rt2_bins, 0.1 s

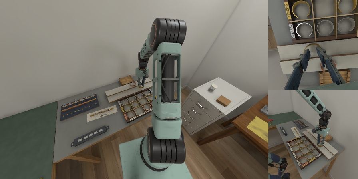R 549 -107 81, -1 -1 -100, -34 94 -1, 33. Camera -5 114 683, 64 -17 -75, -26 -96 0

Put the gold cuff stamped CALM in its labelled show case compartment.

0 110 131 126 128 128 122 194
